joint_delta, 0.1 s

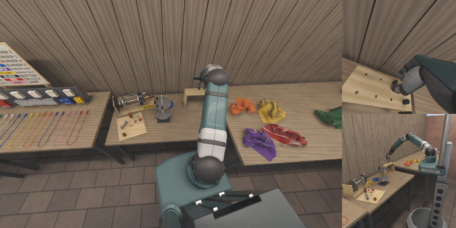R joints 26 58 69 15 6, 726 -302 228, 5 5 -100, 86 -51 2, 13, tips 15 28 124, 15 67 125, 6 44 74. Torso joints 704. Camera 10 154 926, 56 -15 -82, -26 -96 0

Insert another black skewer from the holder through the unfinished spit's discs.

R511558432504504499t500500500i500500500m500500500
